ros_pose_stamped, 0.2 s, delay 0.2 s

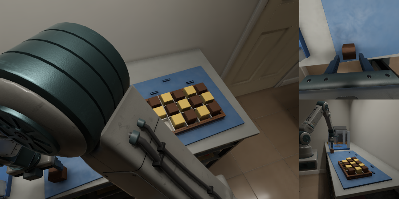R 356 397 97, 0 -1 -100, -4 -100 1, 54. Base. Camera 130 134 696, 54 -18 -82, -31 -95 1
pose: {position: {x: 0.3555, y: 0.3970, z: 0.0969}, orientation: {x: 1.000, y: -0.019, z: 0.000, w: 0.005}}
gripper: {position: 0.0541}
base: {forward: 0.0000, left: 0.0000, turn_left: 0.000}

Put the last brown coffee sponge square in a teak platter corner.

pose: {position: {x: 0.3554, y: 0.3972, z: 0.0880}, orientation: {x: 1.000, y: -0.018, z: 0.001, w: 0.002}}
